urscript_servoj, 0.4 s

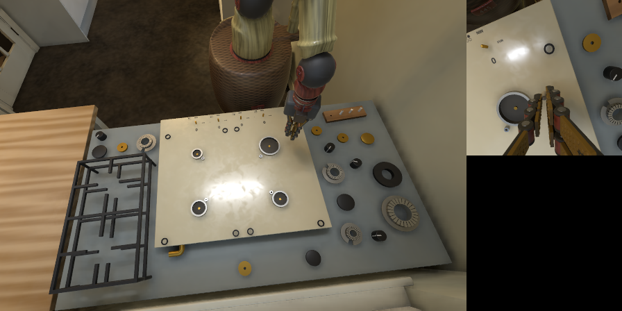R joints -7 -5 42 110 1 32 29, 435 54 110, 0 1 -100, 40 92 1, 6. Torso joints 270. Base. Camera 781 -193 747, -42 5 -91, 18 98 -4
servoj([-0.1231, -0.0880, 0.7414, 1.9241, 0.0201, 0.5633, 0.5125])
rq_move(243)
set_torso([0.270])
set_base([0.000, 0.000, 0.0000])

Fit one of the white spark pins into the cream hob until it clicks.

servoj([0.0886, -0.0086, 0.7216, 1.8341, 0.0006, 0.5908, 0.0662])
rq_move(255)
